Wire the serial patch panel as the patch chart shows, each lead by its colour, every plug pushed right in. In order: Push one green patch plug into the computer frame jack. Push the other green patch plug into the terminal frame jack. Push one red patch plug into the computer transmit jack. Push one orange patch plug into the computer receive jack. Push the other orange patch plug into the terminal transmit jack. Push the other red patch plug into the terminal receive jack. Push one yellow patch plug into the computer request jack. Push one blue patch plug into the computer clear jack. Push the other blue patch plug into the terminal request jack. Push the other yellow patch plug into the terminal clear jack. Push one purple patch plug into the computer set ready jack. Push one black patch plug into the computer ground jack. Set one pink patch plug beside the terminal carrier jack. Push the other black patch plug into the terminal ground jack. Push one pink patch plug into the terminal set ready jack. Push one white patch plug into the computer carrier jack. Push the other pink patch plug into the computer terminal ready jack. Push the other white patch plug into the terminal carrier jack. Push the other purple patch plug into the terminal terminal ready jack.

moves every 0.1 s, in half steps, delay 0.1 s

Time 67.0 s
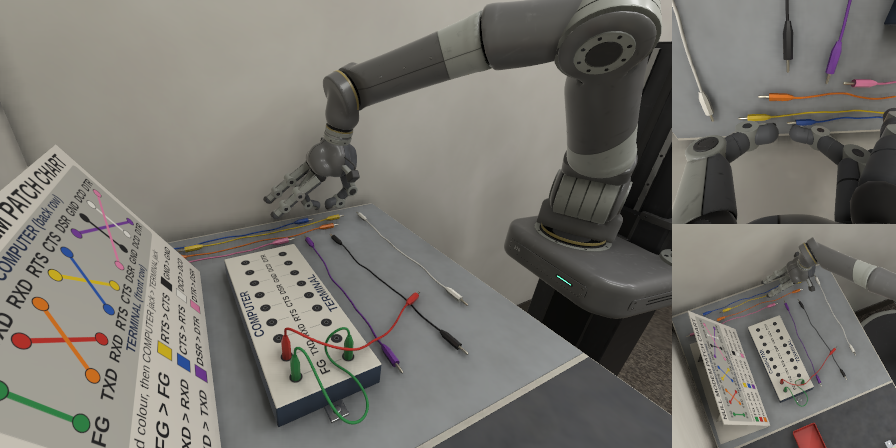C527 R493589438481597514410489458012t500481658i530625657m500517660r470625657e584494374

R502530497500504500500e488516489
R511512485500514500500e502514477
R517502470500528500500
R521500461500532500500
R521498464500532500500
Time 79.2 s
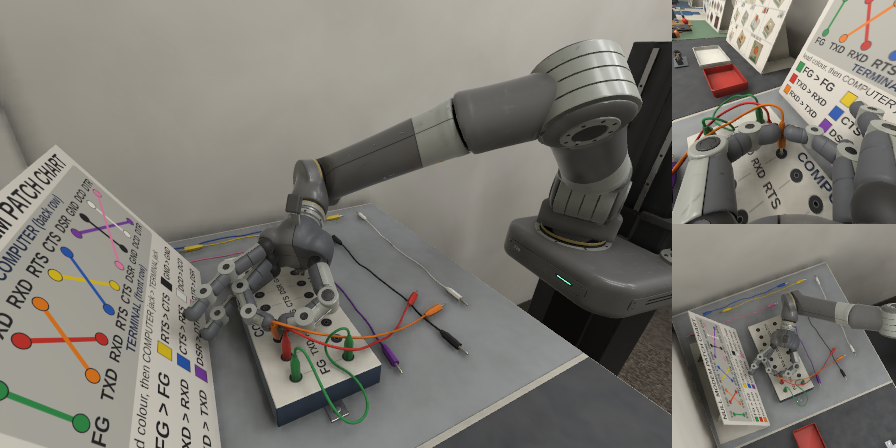C527 R480581333483537409401498517002t500484658i530594676m500510660r470594676e574514361

R501502508t500506497
R502502511
R500502510
R499504512
R500504510
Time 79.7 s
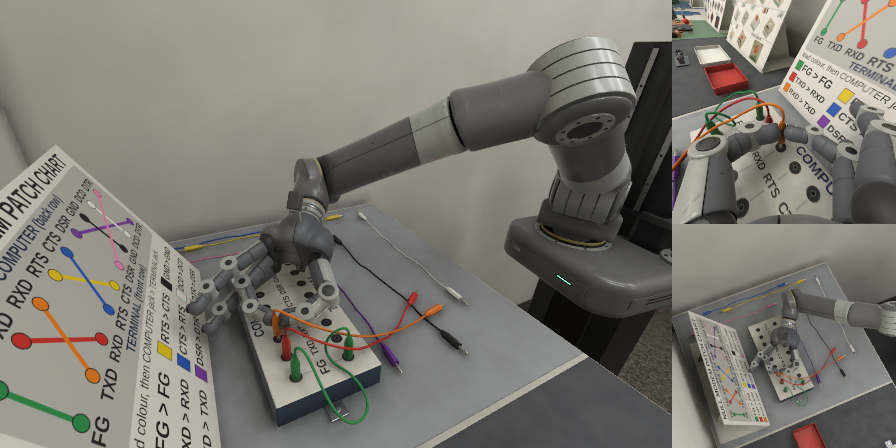C527 R480581335483537409401498517003t500484658i530594676m500510661r470594676e573513362

hold
R500502503
hold
hold
hold
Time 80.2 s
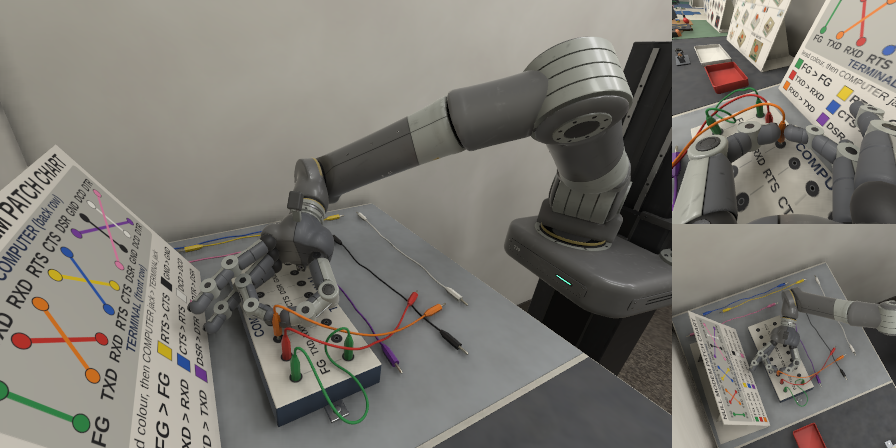C527 R480582336483537409401498517003t500483659i530594676m500510661r470594676e573513363

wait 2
Rt500509494i500503499m500486491r500502499
Rt500516490i500506498m500476484r500506498
Rt500523484i500505498m500467473r500505498
Rt500523483i500501500m500467472r500501500
R500502503t500524483i500497501m500465472r500497501
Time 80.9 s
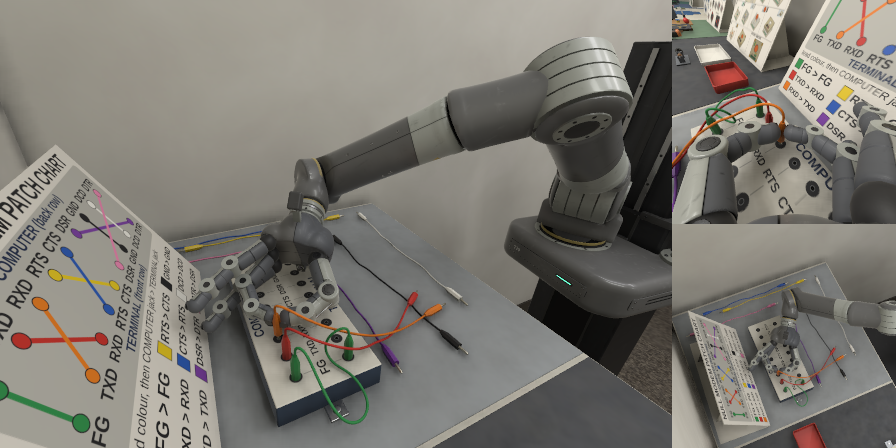C527 R480582336483537409401498517003t500484659i530599674m500510661r470599674e573513363

Rr500496502
Ri500497501
hold
hold
hold
R503504502
